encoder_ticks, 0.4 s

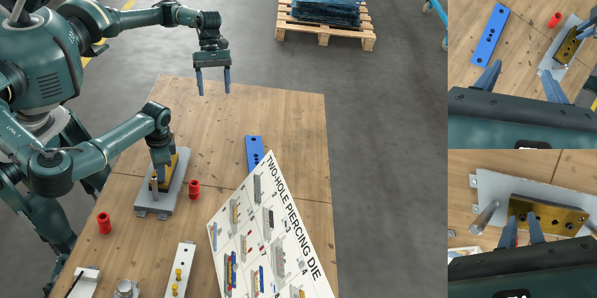R joints 83 21 -91 98 -98 87 -142, 432 -34 71, 1 1 -100, -63 78 0, 21. L joints 71 65 -57 110 -85 76 -12, 482 233 212, 31 -44 -84, -81 -58 0, 72. Torso joints 377. Base. Camera 876 -784 925, -24 71 -66, 93 37 6
2989,2291,1014,3166,937,3038,436,21,2858,2785,1404,3297,1079,2912,1912,72,377,0,0,2048

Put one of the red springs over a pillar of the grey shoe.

2980,2289,1026,3162,934,3049,695,0,2858,2785,1404,3297,1079,2912,1912,72,377,0,0,2048
